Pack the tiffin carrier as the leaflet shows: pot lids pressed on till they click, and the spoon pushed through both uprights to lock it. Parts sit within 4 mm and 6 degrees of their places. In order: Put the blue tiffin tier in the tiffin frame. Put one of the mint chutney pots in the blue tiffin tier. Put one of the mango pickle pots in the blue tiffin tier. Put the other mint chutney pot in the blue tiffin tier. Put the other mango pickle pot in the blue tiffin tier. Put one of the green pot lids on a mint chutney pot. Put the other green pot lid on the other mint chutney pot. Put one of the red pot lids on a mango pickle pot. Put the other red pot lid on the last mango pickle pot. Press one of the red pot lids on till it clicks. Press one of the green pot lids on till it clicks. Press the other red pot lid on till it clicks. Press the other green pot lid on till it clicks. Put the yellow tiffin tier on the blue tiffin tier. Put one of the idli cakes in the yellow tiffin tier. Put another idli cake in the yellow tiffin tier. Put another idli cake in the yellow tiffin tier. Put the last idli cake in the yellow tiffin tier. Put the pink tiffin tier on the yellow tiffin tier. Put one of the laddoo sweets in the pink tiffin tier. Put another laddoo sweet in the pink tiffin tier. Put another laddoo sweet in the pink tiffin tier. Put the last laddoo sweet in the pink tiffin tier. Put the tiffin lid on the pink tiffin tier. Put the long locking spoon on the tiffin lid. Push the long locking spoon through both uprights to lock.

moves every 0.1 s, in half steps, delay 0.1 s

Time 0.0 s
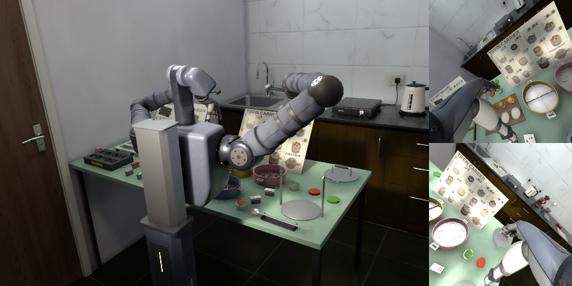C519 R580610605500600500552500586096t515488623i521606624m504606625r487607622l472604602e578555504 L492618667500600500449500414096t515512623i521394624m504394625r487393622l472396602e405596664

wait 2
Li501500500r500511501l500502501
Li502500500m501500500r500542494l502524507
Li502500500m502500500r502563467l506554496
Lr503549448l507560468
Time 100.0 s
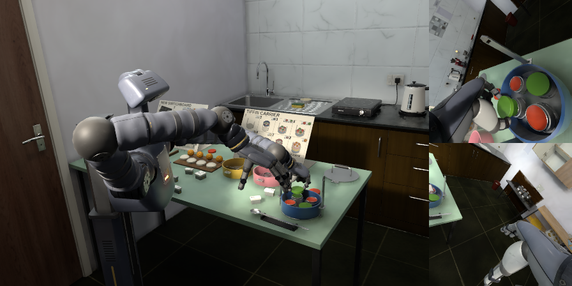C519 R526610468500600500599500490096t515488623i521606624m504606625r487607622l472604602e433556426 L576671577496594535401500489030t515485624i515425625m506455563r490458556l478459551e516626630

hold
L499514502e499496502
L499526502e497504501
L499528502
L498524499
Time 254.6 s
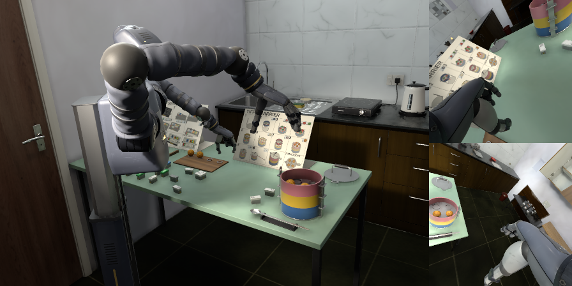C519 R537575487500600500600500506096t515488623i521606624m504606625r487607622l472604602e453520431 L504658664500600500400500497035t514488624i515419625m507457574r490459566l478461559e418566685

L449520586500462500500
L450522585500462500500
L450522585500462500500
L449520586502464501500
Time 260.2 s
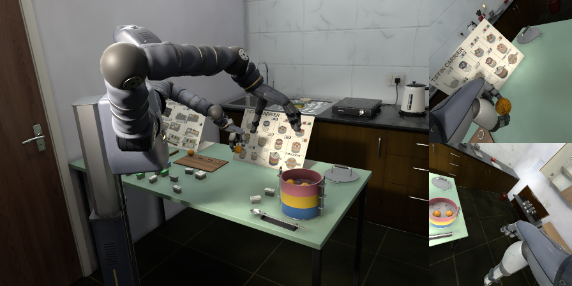C519 R537575487500600500600500506096t515488623i521606624m504606625r487607622l472604602e453520431 L521651651500600500412500452022t515479624i514428625m507457569r490459561l479460555e437579686

L565484413498516499500e595522476
L565484413498516499500
L564484411500516500500
L564482411500514500500
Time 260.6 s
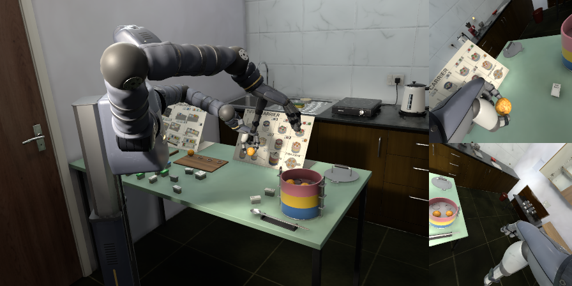C519 R537575487500600500600500506096t515488623i521606624m504606625r487607622l472604602e452520431 L535648632500600500407500463022t515479624i514428625m507457569r490459561l479460555e457585681

L565482413501514498500
L565484413501516498500e583508450
L563484412500516500500e581502445
L564482411500516500500e576502441
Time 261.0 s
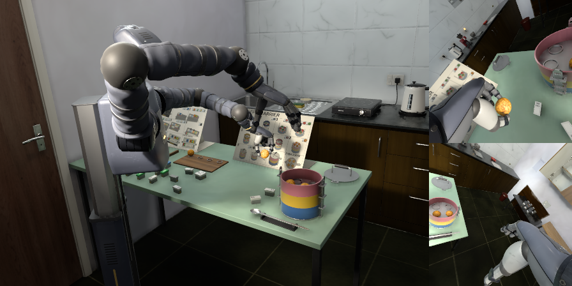C519 R537575487500600500600500506096t515488623i521606624m504606625r487607622l472604602e453520431 L549644614500600500404500474022t515479624i514428625m507457569r490459561l479460555e476589671

L564482411498516499500e572502434
L565482413498514499500
L563484412501514498500
L561490416501516498500
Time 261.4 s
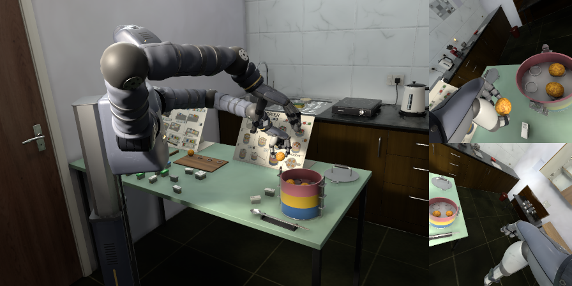C519 R537575487500600500600500506096t515488623i521606624m504606625r487607622l472604602e453520431 L563641594499600500401499485022t515479624i514428625m507457569r490459561l479460555e492589657

L556498422498514499500
L537514449498508499500
L517528477501504498500e511508476
L504524497
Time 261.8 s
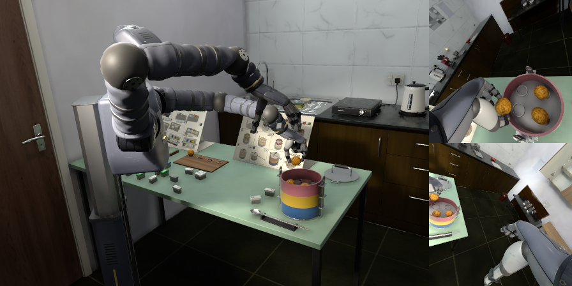C519 R537575486500600500600500506096t515488623i521606624m504606625r487607622l472604602e453520431 L575640578499600500400499494022t515479624i514428625m507457569r490459561l479460555e502590643

L499510502
L499502502498500499500
L500500500
hold
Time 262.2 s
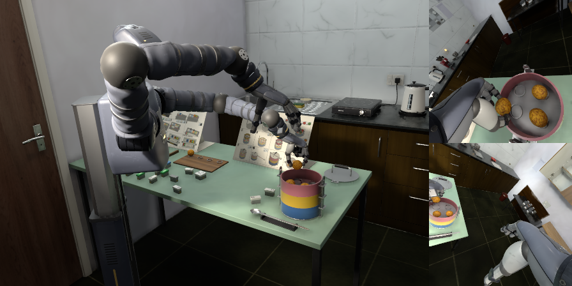C519 R537575487500600500600500506096t515488623i521606624m504606625r487607622l472604602e453520431 L575644578500600500400500495022t515479624i514428625m507457569r490459561l479460555e502591642

hold
hold
L496516498
L495534496
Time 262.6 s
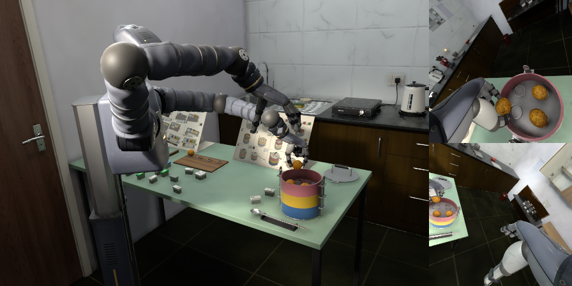C519 R537575487500600500600500506096t515488623i521606624m504606625r487607622l472604602e453520431 L575644578500600500400500495022t515479624i514428625m507457569r490459561l479460555e502591642

L495548496
L498548499
L500540500
L500528500
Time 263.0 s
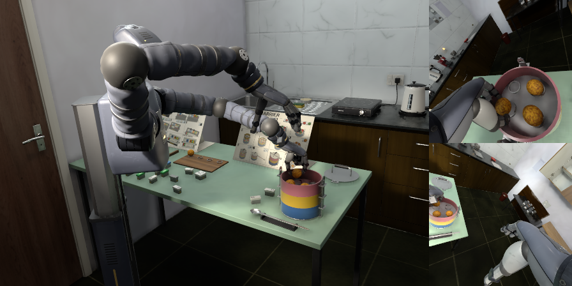C519 R537575486500600500600500506096t515488623i521606624m504606625r487607622l472604602e453520431 L575654577500600500400500495022t515479624i514428625m507457569r490459561l479460555e501596641

L499520502
L498514499t499495500i501505500m500500499
L500508500
hold
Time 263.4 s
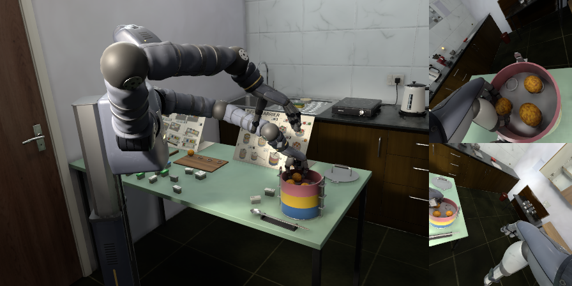C519 R537575487500600500600500506096t515488623i521606624m504606625r487607622l472604602e453520431 L575658577500600500400500495022t514479625i515428625m507457568r490459561l479460555e501598640

hold
hold
Lt500498500i500502500
Lt500501500i500501500
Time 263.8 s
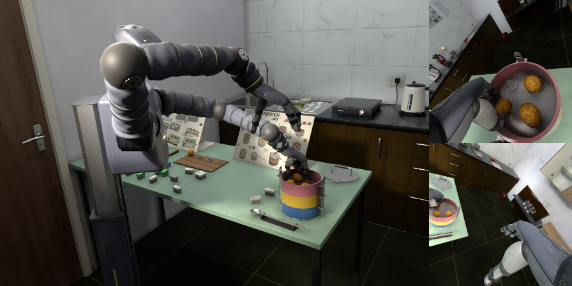C519 R537575487500600500600500506096t515488623i521606624m504606625r487607622l472604602e453520431 L575658577500600500400500495022t514479625i515428626m507457568r490459561l479460555e501598640

Lt500502500i500499500
Lt500503500i500497500
Lt500504500i500496500
Li500496500
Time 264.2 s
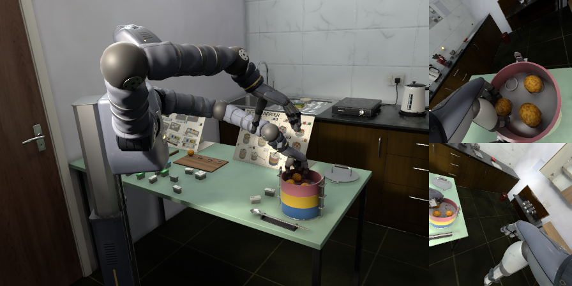C519 R537575487500600500600500506096t515488623i521606624m504606625r487607622l472604602e453520431 L575658577500600500400500495026t513482625i515426626m507457568r490459561l479460555e501598640

Lt501501500m500500502r500500502l500500501
Li500499500m500500503l500500502
L500486500i500501500m500500504r500501503l500501503
L500462500m500500504r500501503e506476505
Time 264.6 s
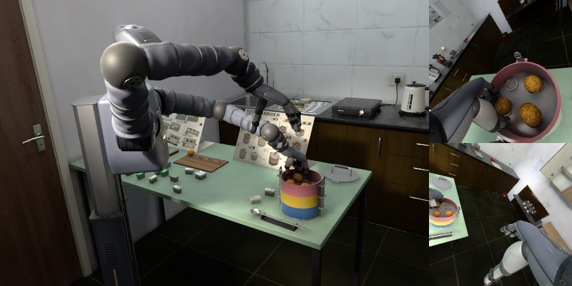C519 R537575487500600500600500506096t515488623i521606624m504606625r487607622l472604602e453520431 L575658577500600500400500495029t514484625i515423626m507457570r490459563l478460557e501598640

L497432501t501504500i500496500r500500502l501501502e506464511
L496410505500498500500r500500502e504456515
L483412523500490500500l500500501e498456523
L461436550500480500500
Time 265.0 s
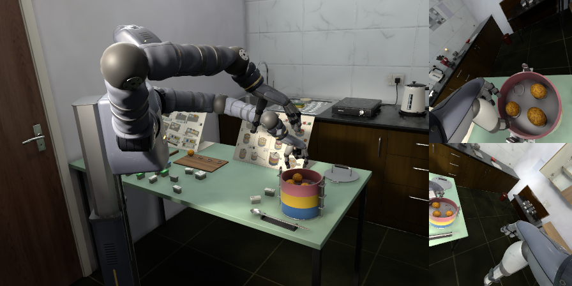C519 R537575486500600500600500506096t515488623i521606624m504606625r487607622l472604602e453520431 L573641579501600500400501492034t515487625i515419626m507457574r490460566l479461559e501589644

L445470571499472502500
L437500583501468503500
L435518587502466501500
L436524585500466500500e450504556
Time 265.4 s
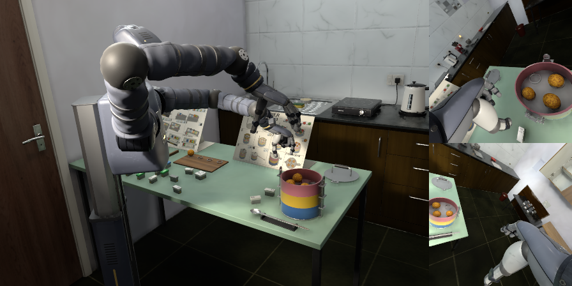C519 R537575487500600500600500506096t515488623i521606624m504606625r487607622l472604602e453520431 L562637594500600500404500473035t515487625i515419626m507457574r490460566l478461559e495588654

L434522584499466502500
L434522584499466502500
L434522584502466501500
L436522585502466501500
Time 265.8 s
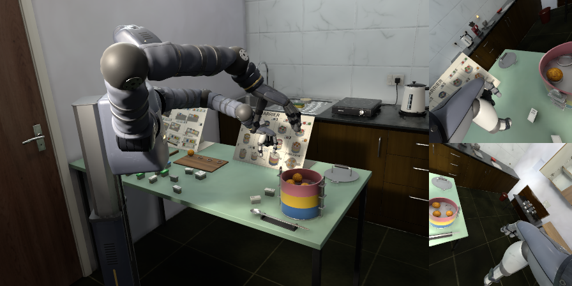C519 R537575486500600500600500506096t515488623i521606624m504606625r487607622l472604602e453520431 L548642612501600500414500449035t515487625i515419626m507457574r490460566l478461559e483589666

L436522585499466502500
L434522584499466502500e434490542
L434520584502466501500
L436520585502466501500
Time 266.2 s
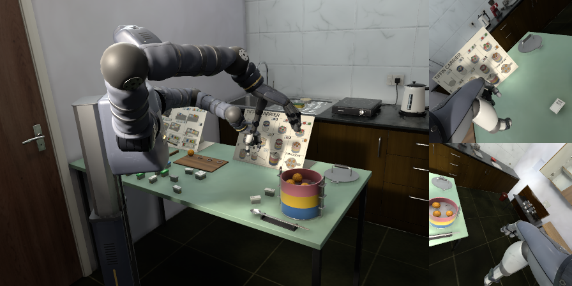C519 R537575487500600500600500506096t515488623i521606624m504606625r487607622l472604602e453520431 L534647630500600500429500429035t515487625i515419626m507457574r490460566l478461559e469589675

L436522585500466500500
L434522584500466500500
L434520584499466502500
L436520585501466503500
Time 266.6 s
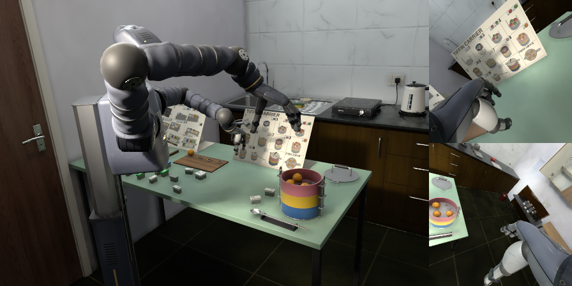C519 R537575487500600500600500506096t515488623i521606624m504606625r487607622l472604602e452520431 L520651648501600500450500414035t515487625i515419626m507457574r490460566l478461559e454587682

L437520583502466501500
L435522582500466500500
L434522584500466500500
L434520584500466500500
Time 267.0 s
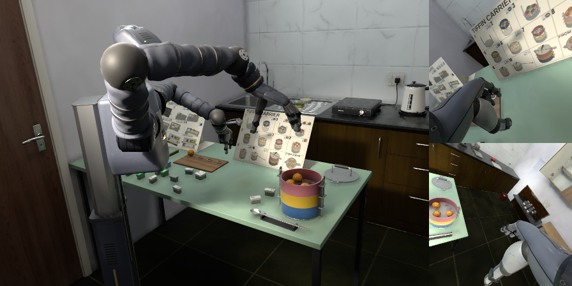C519 R537575487500600500600500506096t515488623i521606624m504606625r487607622l472604602e452520431 L506656666500600500473500404035t515487625i515419626m507457574r490460566l478461559e439581686

L436520585500466500500
L437520583500468500500
L437520583502468501500
L436520585502466501500
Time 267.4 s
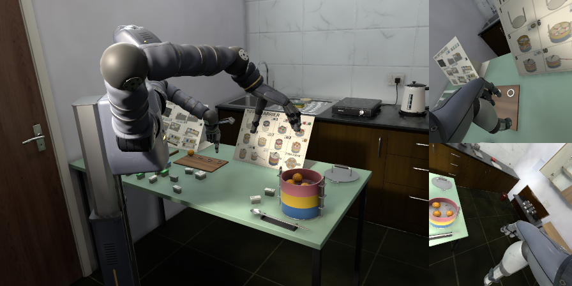C519 R537575487500600500600500506096t515488623i521606624m504606625r487607622l472604602e452520431 L493660685501600500497500400035t515487625i515419626m507457574r490460566l478461559e427575686

L434522584499466502500
L434520584500466500500
L434520584500466500500e475490497
L437520583500466500500
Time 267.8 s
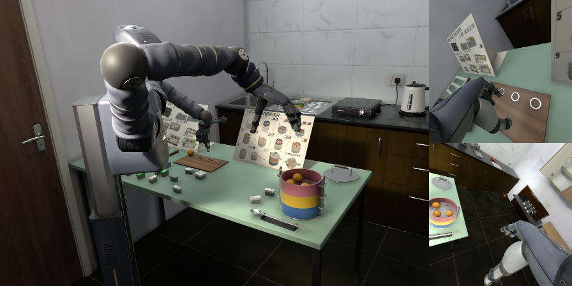C519 R537575487500600500600500506096t515488623i521606624m504606625r487607622l472604602e452520431 L478665703500600500523500403035t515487625i515419626m507457574r490460566l478461559e420570686

L439520584500466500500
L434520584502466501500
L437520583502468501500
L439518580500468500500
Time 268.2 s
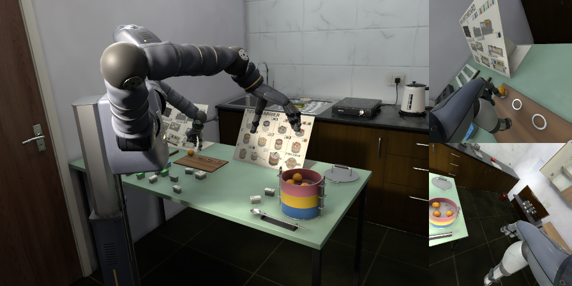C519 R537575487500600500600500506096t515488623i521606624m504606625r487607622l472604602e453520431 L465670721500600500547500412035t515487625i515419626m507457574r490460566l478461559e417568685

L446516568500472500500
L461512550502480501500
L478508529502488501500
L490502511
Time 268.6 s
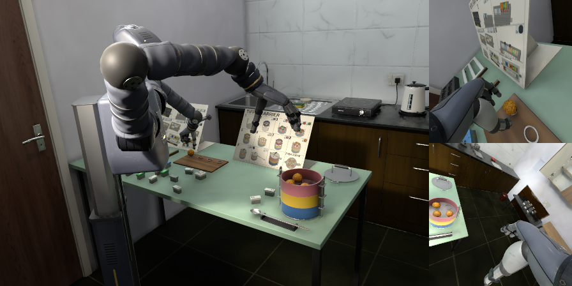C519 R537575487500600500600500506096t515488623i521606624m504606625r487607622l472604602e453520431 L454673735500600500563500422035t515487625i515419626m507457574r490460566l478461560e419570685

hold
L500498500500500500500
hold
hold
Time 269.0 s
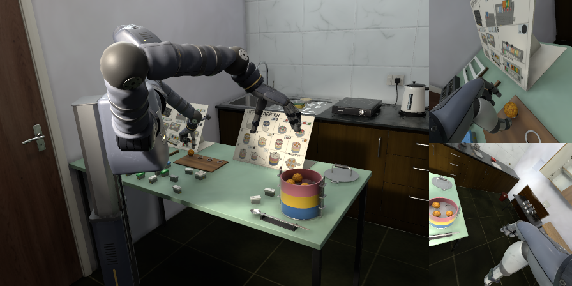C519 R537575487500600500600500506096t515488623i521606624m504606625r487607622l472604602e453520431 L454673735500600500563500422035t515487625i515419626m507457574r490460566l478461560e419570685

hold
hold
L500522500
L500542500t500495500i500504500
L500548500t500494500i500505500
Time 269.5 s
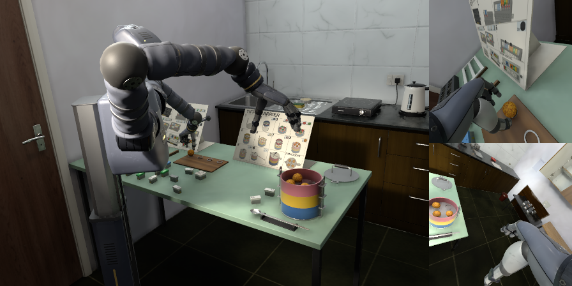C519 R537575486500600500600500506096t515488623i521606624m504606625r487607622l472604602e453520431 L454676735500600500563500422034t515487625i515419626m507457574r490460566l478461559e420570686

L500542500i500506499
L501524498t500495499i500507499
Lt500495500i500506500
Lt500496500
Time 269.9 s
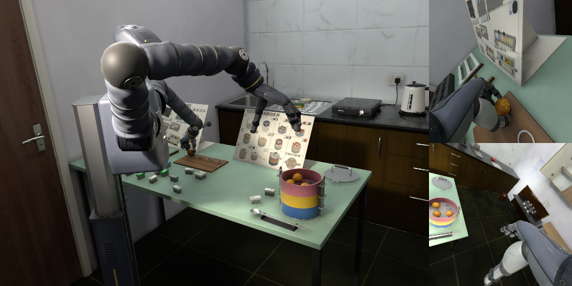C519 R537575487500600500600500506096t515488623i521606624m504606625r487607622l472604602e453520431 L454683735500600500563500422023t515480624i515427625m507457574r490460566l478461559e425575686

Lt500500499i501501500
L500500500t500497499i501504499m500500499r500500498l501500499
Lm500500497r500500497l501500497
Lt500495499i500504499
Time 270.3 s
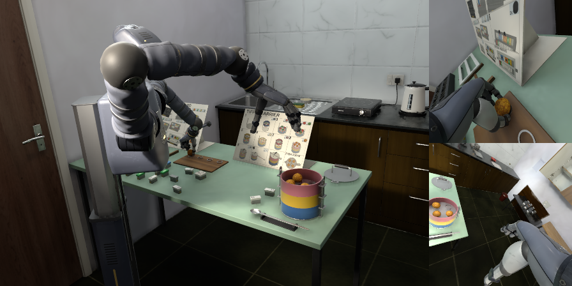C519 R537575487500600500600500506096t515488623i521606624m504606625r487607622l472604602e453520431 L454683735500600500563500422022t515480624i515429625m507457573r490460565l479461559e425575686

Lm500500497r500500497l500500498
Lt500495500l500499498
Lm500500498r500499498
L500496500
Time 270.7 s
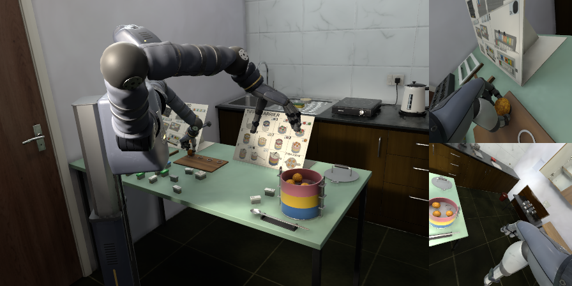C519 R537575487500600500600500506096t515488623i521606624m504606625r487607622l472604602e453520431 L454683735500600500563500422022t515479624i515429625m507457570r490460562l479460556e425575686

L501474498
L505448494500504500500
L522434473500514500500
L541432451500524500500
